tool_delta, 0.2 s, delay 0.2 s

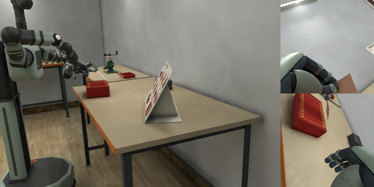R -381 258 1515, -1 100 0, 51 0 86, 70, tips 12 -2 104, 18 80 106, 4 81 106, -11 81 102. L -348 279 1877, 82 50 -29, -54 84 -7, 0, tips 12 -33 103, 16 -41 104, 3 -41 105, -10 -41 101. Base. Camera 470, -1 25 97, 100 5 0

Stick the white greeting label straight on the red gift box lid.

R498500501500500500501t500500500m499500500r500500500 L500500502500500500500t500488495i500509495m501503499r500500500 B485494530
